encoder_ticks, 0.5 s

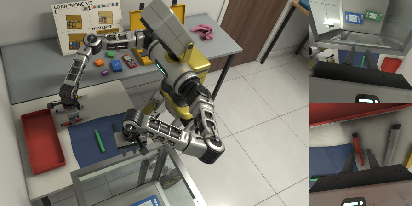R joints 89 17 -105 67 -84 76 -131, 536 -91 21, 0 0 -100, 1 -100 0, 38. L joints 112 61 -93 102 104 -104 123, 420 298 233, 0 0 -100, 99 -17 0, 32. Torso joints 353. Base. Camera 698 745 1152, -41 -51 -76, -86 49 13
3066,2244,853,2816,1088,2910,560,38,3328,2739,990,3208,3234,868,3448,32,353,0,0,2048

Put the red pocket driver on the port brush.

3059,2243,851,2813,1084,2903,560,8,3328,2739,990,3207,3234,868,3448,32,353,0,0,2048
